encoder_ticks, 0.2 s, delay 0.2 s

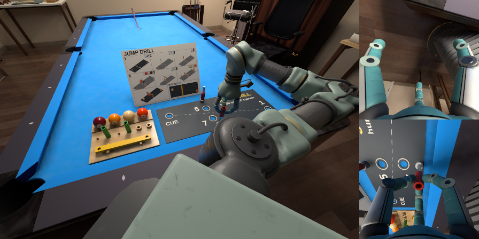R joints 101 127 -91 124 -136 125 25, 122 -575 122, 0 -2 -100, -31 95 -1, 16, tips 0 -16 146, 14 8 146, -14 8 146. L joints 117 52 -101 122 -106 109 -57, 396 238 226, 0 0 -100, 0 -100 0, 142, tips 0 82 147, 71 -41 147, -71 -41 147. Torso joints 289. Base. Head -60 47. Camera 62 -70 558, 34 -59 -73, -87 -50 0
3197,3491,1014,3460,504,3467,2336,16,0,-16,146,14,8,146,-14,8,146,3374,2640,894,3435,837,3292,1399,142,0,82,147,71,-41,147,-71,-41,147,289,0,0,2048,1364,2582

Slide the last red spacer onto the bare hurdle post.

3250,3510,875,3457,475,3370,2380,1,0,-8,142,6,3,141,-4,2,141,3376,2640,895,3433,838,3294,1397,142,0,82,147,71,-41,147,-71,-41,147,287,0,0,2048,1364,2582
